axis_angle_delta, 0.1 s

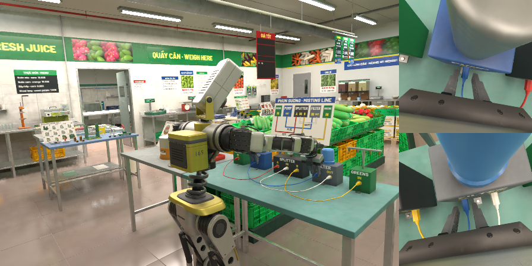R 673 -201 70, 41 2 -91, 3 -100 0, 30. L 661 238 70, 41 1 -91, 2 -100 0, 30. Base. Camera -736 -972 552, 60 79 -15, 79 -61 -5

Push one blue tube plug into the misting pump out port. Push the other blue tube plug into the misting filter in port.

right position: -2.4 -0.1 3.4; rotation: 0.23 0.93 -0.28 0.1
left position: -2.4 0.0 3.4; rotation: 0.62 -0.32 0.71 0.1
